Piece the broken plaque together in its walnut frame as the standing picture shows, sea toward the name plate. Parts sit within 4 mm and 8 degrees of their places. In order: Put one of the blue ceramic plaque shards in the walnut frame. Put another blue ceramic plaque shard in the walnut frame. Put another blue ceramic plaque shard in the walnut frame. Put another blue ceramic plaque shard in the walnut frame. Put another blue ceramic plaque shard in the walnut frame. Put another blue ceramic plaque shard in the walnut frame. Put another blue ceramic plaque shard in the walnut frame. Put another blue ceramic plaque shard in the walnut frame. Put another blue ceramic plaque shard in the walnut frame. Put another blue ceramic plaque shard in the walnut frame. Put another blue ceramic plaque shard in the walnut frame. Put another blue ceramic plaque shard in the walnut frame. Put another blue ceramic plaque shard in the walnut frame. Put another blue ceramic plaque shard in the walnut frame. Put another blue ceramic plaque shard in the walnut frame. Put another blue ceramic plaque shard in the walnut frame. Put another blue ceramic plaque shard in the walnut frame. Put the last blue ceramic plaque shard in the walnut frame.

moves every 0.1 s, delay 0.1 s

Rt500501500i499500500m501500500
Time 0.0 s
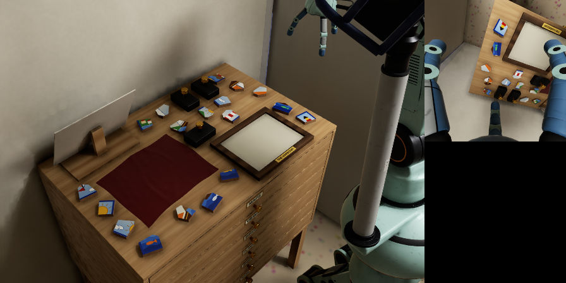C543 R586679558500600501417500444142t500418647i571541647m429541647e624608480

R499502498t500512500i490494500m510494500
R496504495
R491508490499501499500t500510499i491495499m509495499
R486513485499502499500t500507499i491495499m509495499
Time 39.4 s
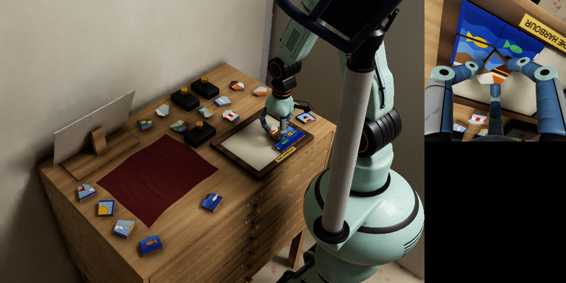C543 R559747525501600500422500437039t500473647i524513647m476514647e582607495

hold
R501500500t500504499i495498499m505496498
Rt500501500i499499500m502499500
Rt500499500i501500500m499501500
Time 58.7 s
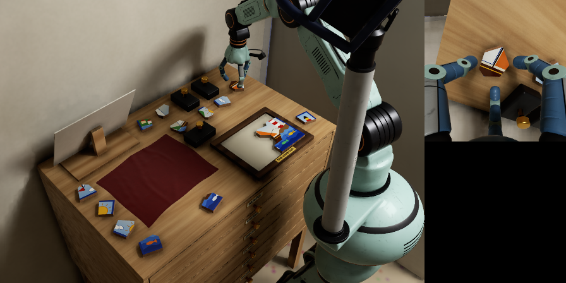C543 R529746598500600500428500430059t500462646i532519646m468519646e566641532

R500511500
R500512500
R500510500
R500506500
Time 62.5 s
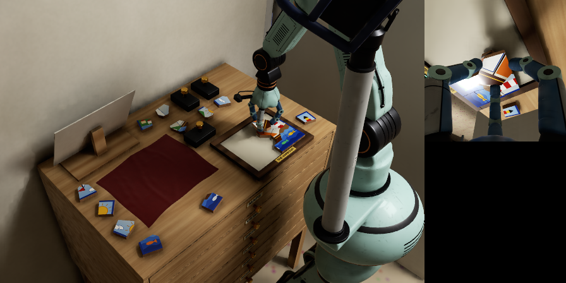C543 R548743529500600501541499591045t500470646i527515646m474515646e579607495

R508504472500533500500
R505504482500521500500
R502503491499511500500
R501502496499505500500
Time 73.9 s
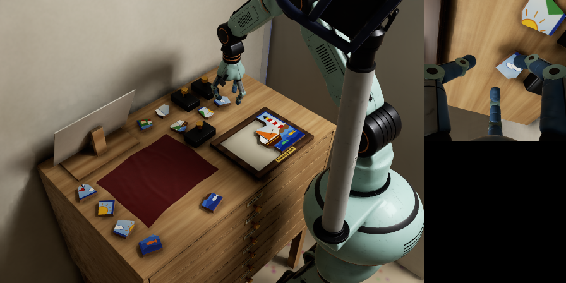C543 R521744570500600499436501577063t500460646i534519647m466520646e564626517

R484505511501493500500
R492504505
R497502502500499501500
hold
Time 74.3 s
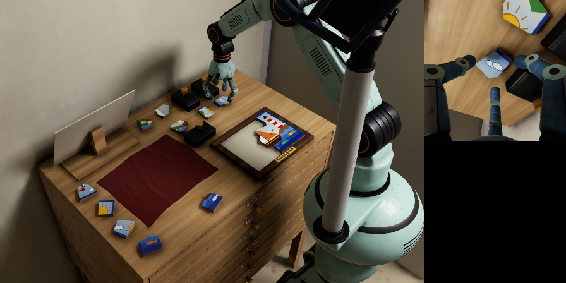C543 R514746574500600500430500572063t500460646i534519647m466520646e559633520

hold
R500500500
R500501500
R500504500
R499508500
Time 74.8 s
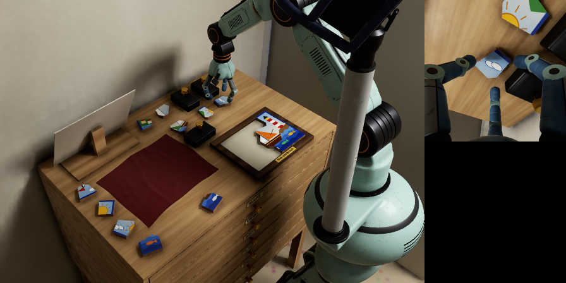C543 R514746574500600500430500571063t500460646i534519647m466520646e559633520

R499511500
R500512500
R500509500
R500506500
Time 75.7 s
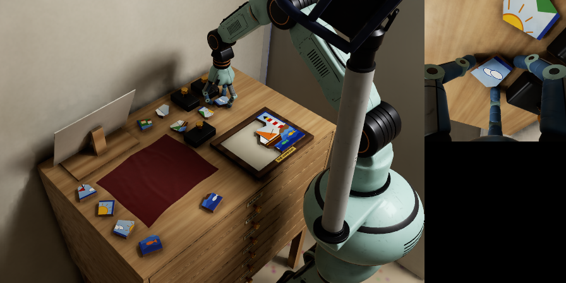C543 R514752574500600500430500571063t500460646i534519647m466520646e558636522

Rt500512500i489494500m510494500
Rt500501499i498499499m502499499
Rt500504498i494497497m506496497
Rt500506497i492496496m509495496
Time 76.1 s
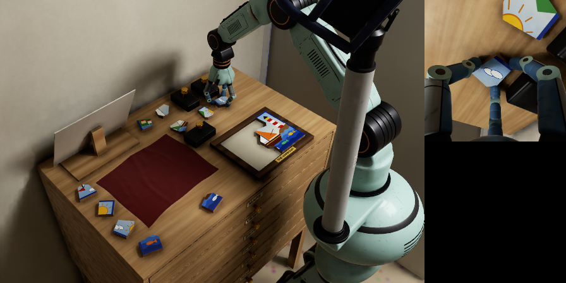C543 R514752574500600500430500571050t500467647i528516647m471517647e558636522

Rt500506498i493496497m508495497
hold
hold
R500495500
R501489499500501500500
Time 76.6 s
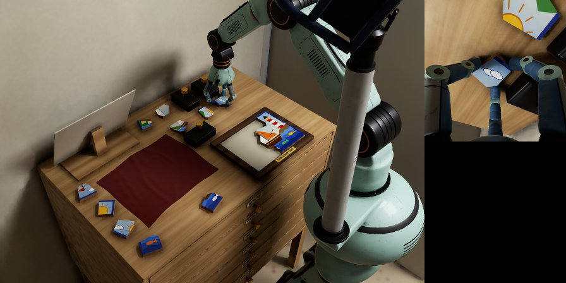C543 R514752574500600500430500571048t500468646i527515646m471517647e558636522

R504483495500505500500
R509481490500512500500
R517483481500523500500
R525487472500534499500
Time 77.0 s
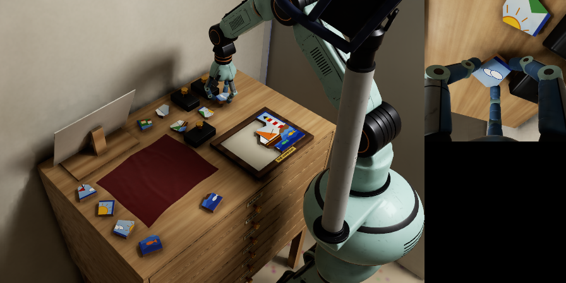C543 R516746572500600500437500577048t500468646i527515646m471517647e560631519

R530492466500541499500
R534497462500546500500
R535501460500548500500
R534502461499547499500
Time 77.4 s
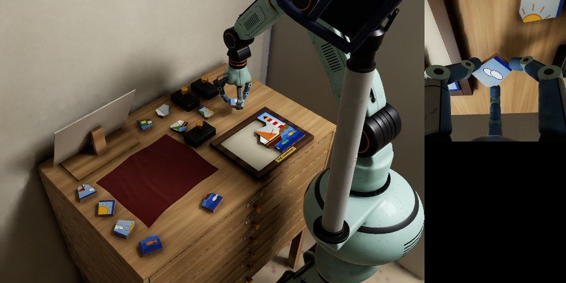C543 R529742558499600501491499600048t500468646i527515646m471517647e568619510

R529503467499541499500
R524504473500534499500i493498499
R516504483500521499500
R509503491499512500500
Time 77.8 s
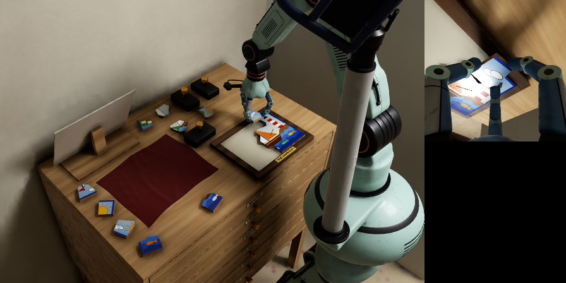C543 R542744543500600501551500586048t500468646i527515646m471517647e575612502

R503502497
hold
hold
hold
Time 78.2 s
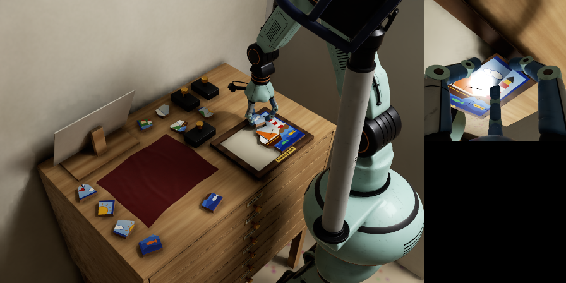C543 R544745541500600500560500580049t500468646i527516647m471517647e575611502

R500502500
R500505501
R500507501500499500500
R500507500
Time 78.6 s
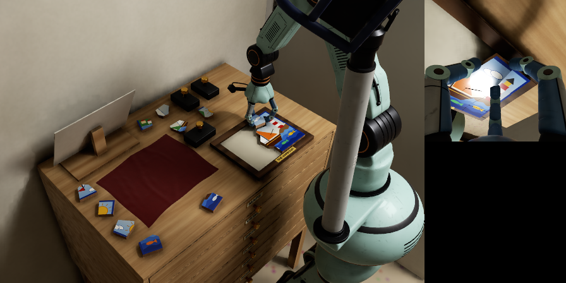C543 R544746541500600500559500580049t500468646i527516647m471517647e575612503

R504504500
R507501500
hold
Rt500504499i495497498m505496499
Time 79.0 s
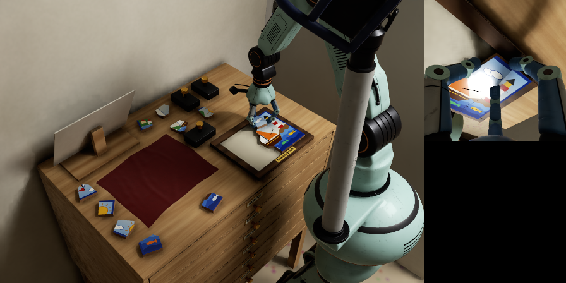C543 R546748541500600500559500581048t500468646i527516647m472517646e575613504

Rt500501500i498499500m502499500
Rt500499500i501501500m499501500
Rt500497500i503502500m497502500
Rt500496500i503502500m496502500
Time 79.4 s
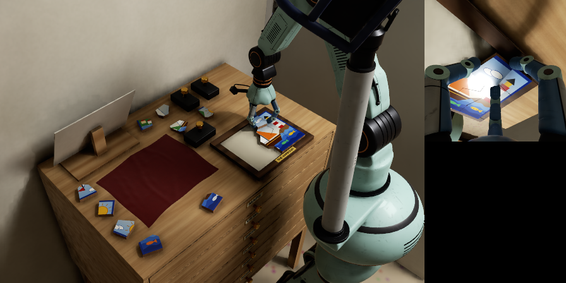C543 R546748541500600500559500581051t500467647i529516647m471517646e575613504

hold
Rt500499500i501501500
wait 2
Rm498501501
hold
Rm497501501
hold
R500500500
R500494500
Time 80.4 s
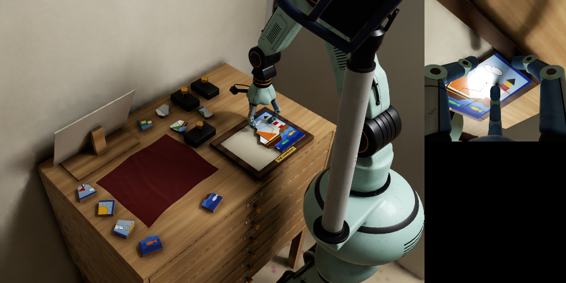C543 R546748541500600500559500581057t500464647i531518647m468518646e575613504

R500487500m497501500
R500483500i501501500m501500500
R500485500
R500491501t500499500
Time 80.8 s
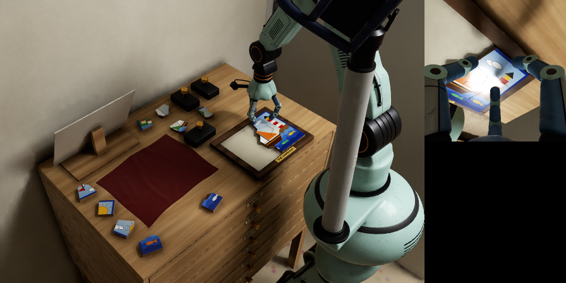C543 R546742541500600500559500581059t500464647i531518647m466519647e577610501

R500497500
hold
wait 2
B500503500
B499508500
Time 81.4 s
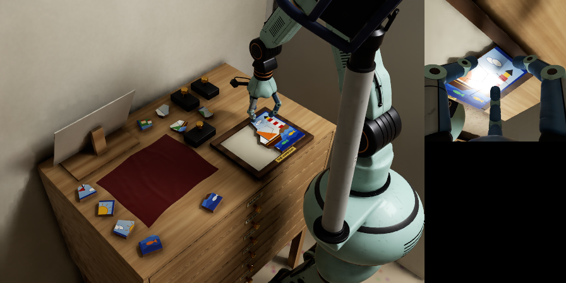C543 R546741541500600500559500581059t500463647i532519647m467519647e578609499

B498514500
B498519500
B498524500
R499500500 B497527500
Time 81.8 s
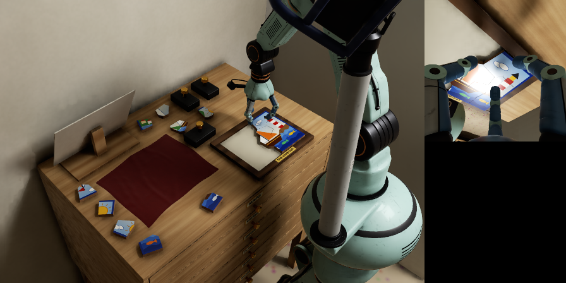C543 R542741537500600500559501581059t500463647i532519647m468519647e575609495

B496531500
B496533500
B496535500
B497536500
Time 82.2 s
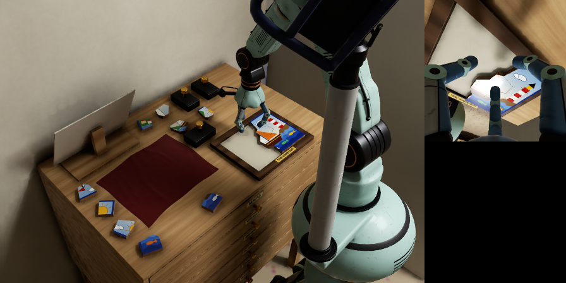C543 R534741527500600500559501581059t500463647i532519647m468519647e566609485

B497536500
B496534500
B496533500
B497530500
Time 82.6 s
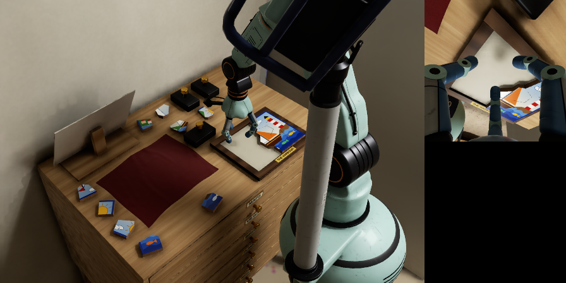C543 R523741515500600500559500581059t500463647i532519647m468519647e556609473

B497527500
B497522500
B498518500
B499512500
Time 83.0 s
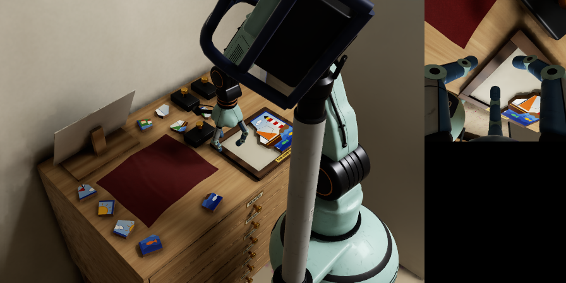C543 R516741505500600500559500581059t500463647i532519647m468519647e548609464

B499507500
hold
hold
hold
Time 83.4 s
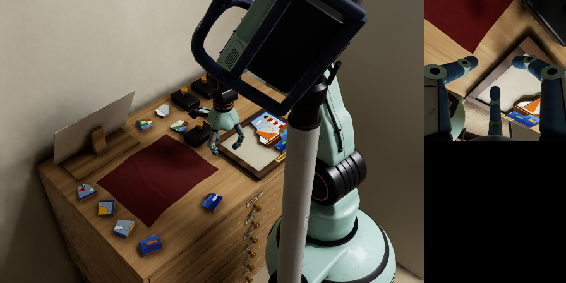C543 R513741502500600500559500581059t500463647i532519647m468519647e546609461

hold
hold
R499500494500503500500t500499500i501500500m499500500
R498501486500508500500
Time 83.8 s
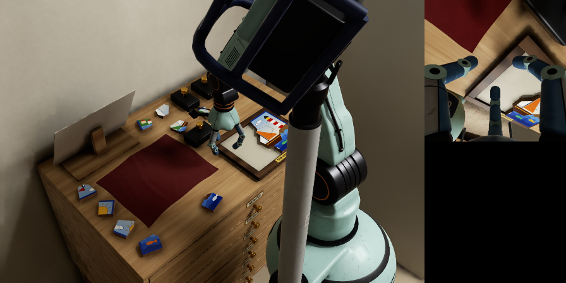C543 R514741503500600500559500581059t500463647i532519647m468519647e546609461

R495502473501515500500
R492502462501521500500
R491503453500525500500
R491503448499528500500
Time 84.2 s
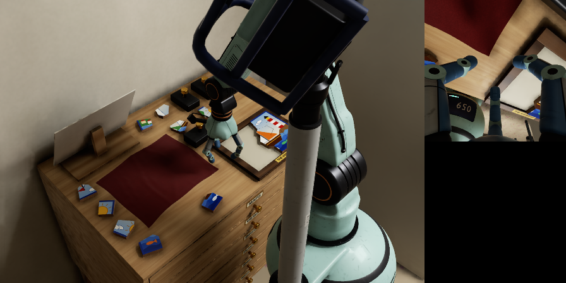C543 R511741491500600501575500567060t500462647i533519647m467519647e546607456

R490505447499530500500
R490506447500530500500
R492507454500526500500
R493508462499521500500
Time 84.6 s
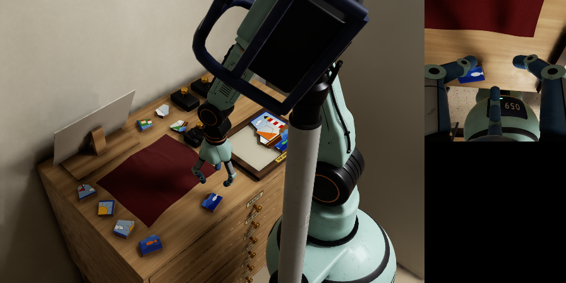C543 R507743469500600501596500529060t500462647i533519647m467519647e544605447

R495506476499513500500
R497504488499507500500
R499502495
hold
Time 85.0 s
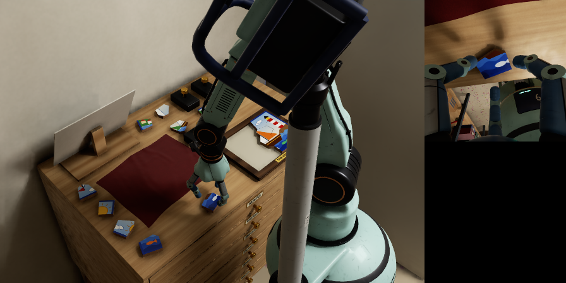C543 R505746457500600501600500507060t500462647i533519647m467519647e541606444

hold
hold
R500505502
R501510503
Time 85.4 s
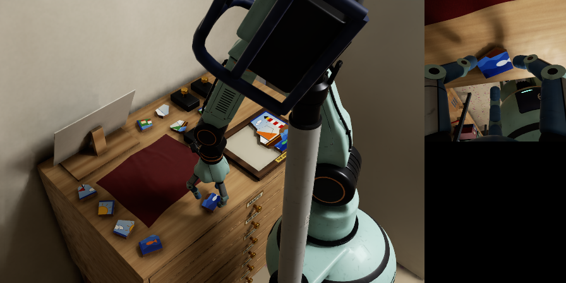C543 R505746457500600500600500507060t500462647i533519647m467519647e541606444

R500512502
R500512500
R500509500
R500506500
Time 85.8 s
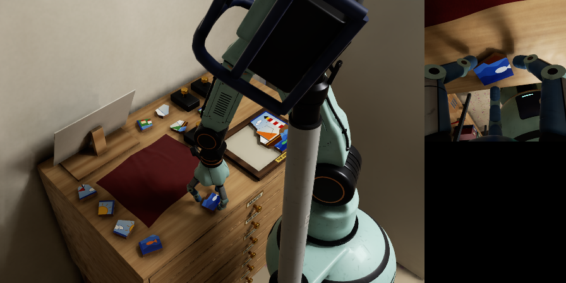C543 R505751457500600500600500507060t500462647i533519647m467519647e536608446

hold
hold
Rt500506500i494497500m506497500
Rt500512500i489494500m511494500
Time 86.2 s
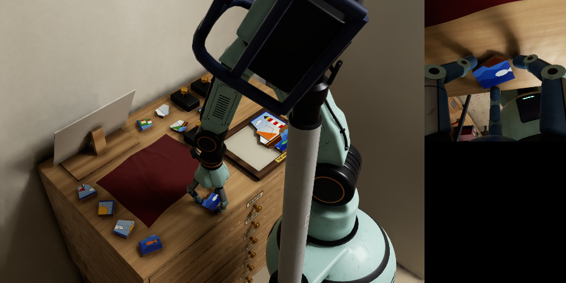C543 R505753457500600500600500507060t500462647i533519647m467519647e535609447

Rt500512500i489494500m511494500
Rt500512500i488493500m511494500
Rt500503499i495497498m504497498
Rt500505497i492495496m508495496
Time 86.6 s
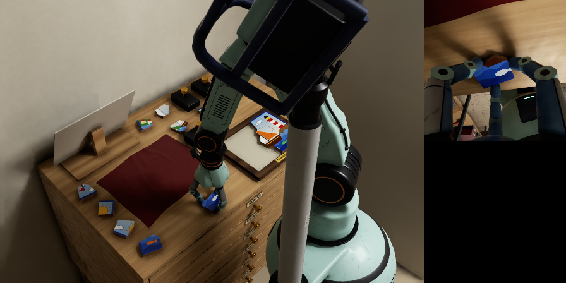C543 R505752457500600500600500507045t500470648i526516649m473516649e535609447

Ri492495495m508494495
Ri493496496
Rm507495497
hold
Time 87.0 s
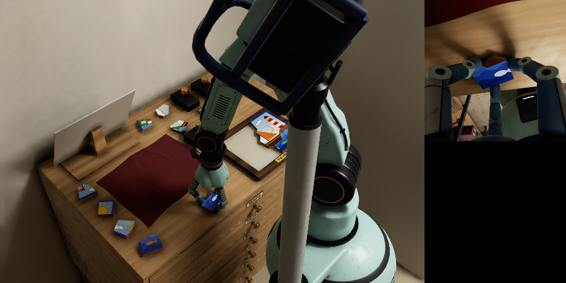C543 R505753457500600500600500507045t500469647i526515647m473515647e535609447

hold
R500495500
R501490501
R503484505500501500500
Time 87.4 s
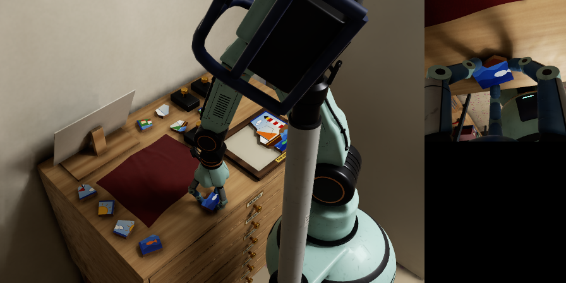C543 R505751457500600500600500507045t500469647i525515646m473516647e535609446

R506481512500502500500
R511483524500503500500
R517487534500504500500
R523493541500505500500
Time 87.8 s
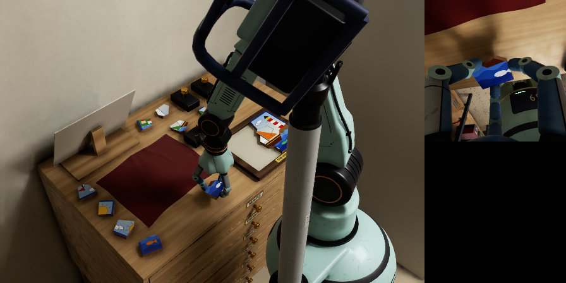C543 R509744465500600500600500503045t500469647i525515646m473515647e544605445

R528498543500506500500
R533500543501506499500i494496499m506494498
R536501540501506499500
R540501538501506500500
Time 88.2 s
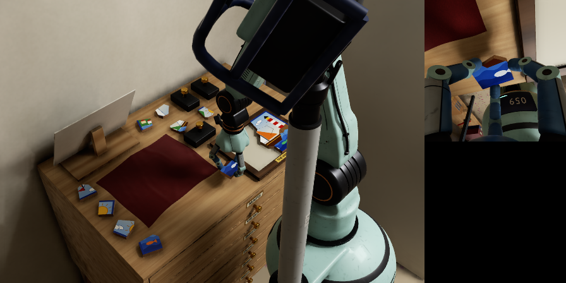C543 R522743483500600499600500494045t500469647i526515647m473515647e550605451

R542500535501506500500
R544501531501505499500
R545503527501505499500
R542505522500505499500
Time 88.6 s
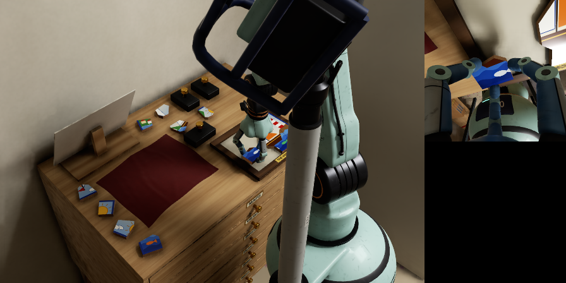C543 R540743498499600500599501486045t500469647i525515647m473515647e556605457

R535505516500504499500
R522505509501503499500
R512504505
hold
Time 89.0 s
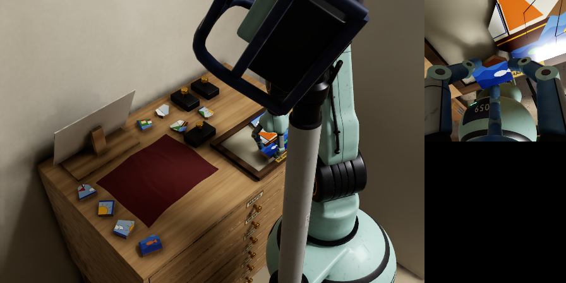C543 R553745504499600500598501480045t500469647i525515647m473515647e561606463

hold
R500500500500500499500
hold
hold
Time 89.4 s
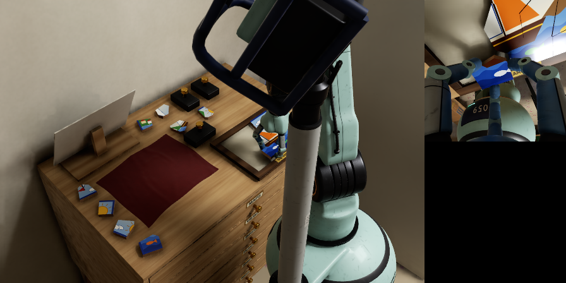C543 R554745504500600500598500480045t500469647i525515647m473515647e561607463

R500501501i495496498
R500503501
R500505501
R500506501
